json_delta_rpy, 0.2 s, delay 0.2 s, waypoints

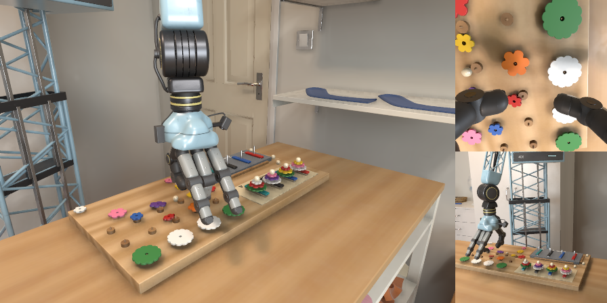R 647 -234 86, 0 -1 -100, 77 -64 0, 49, tips 0 -37 160, 30 124 157, 0 35 162, -30 124 157. Camera 895 -757 373, -28 90 -32, 95 30 -1

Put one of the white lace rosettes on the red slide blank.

{"arm": {"position": {"x": 11.9, "y": -73.4, "z": -16.5}, "rotation": {"roll": 0.4, "pitch": 0.3, "yaw": 10.6}, "thumb": {"thumb_x": 0.0, "thumb_y": -0.7, "thumb_z": 0.6}, "index": {"index_x": 0.0, "index_y": -0.4, "index_z": 0.4}, "middle": {"middle_x": 0.0, "middle_y": 0.3, "middle_z": 0.1}, "ring": {"ring_x": 0.0, "ring_y": -0.4, "ring_z": 0.5}}}
